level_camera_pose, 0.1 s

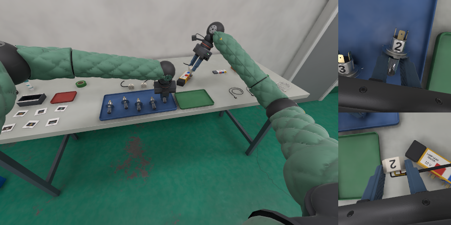R 137 358 786, -49 86 -13, -32 -4 95, 34. L -27 477 646, -5 94 33, 99 1 13, 19. Camera 501, 0 68 74, 100 0 0
R534589447451586487468496595034 L493619411495594533599501513019

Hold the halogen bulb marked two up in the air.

R534589447451586487468496595024 L493619411495594533599501513000
